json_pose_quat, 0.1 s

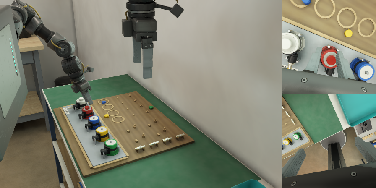R 455 -31 1308, 0 0 -100, 0 -100 0, 110. L 313 606 921, 29 9 -95, 41 -91 4, 32. Base. Camera 317 -689 1539, 18 89 -42, 98 -21 -1
{"right": {"position": [0.455, -0.031, 1.308], "rotation": [0.000, -1.000, 0.000, 0.000], "gripper": 0.110}, "left": {"position": [0.313, 0.606, 0.921], "rotation": [0.013, -0.966, -0.209, -0.154], "gripper": 0.032}, "base": [0.000, 0.000, 0.000]}

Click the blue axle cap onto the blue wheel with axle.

{"right": {"position": [0.456, -0.030, 1.308]}, "left": {"position": [0.325, 0.625, 0.915], "rotation": [0.011, -0.947, -0.291, -0.133]}}
